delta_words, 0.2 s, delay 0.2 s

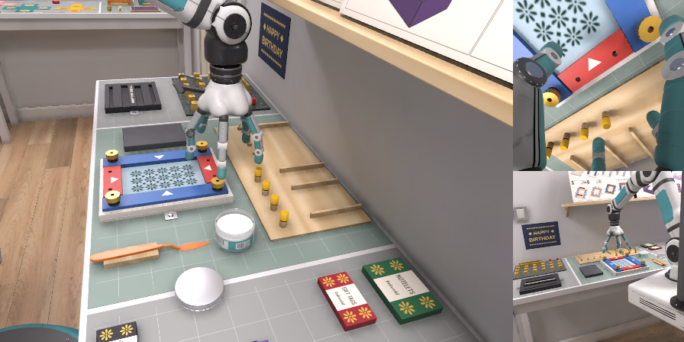R -43 389 679, 0 100 0, 95 0 32, 131, tips 0 -73 151, 94 -31 143, 43 60 152, -43 59 151, -89 -29 146. Base. Camera 462, 3 55 84, 100 -6 0

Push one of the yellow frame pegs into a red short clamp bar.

R open 27t500483496i493502503m510514495r490514495l504501500 B500500500
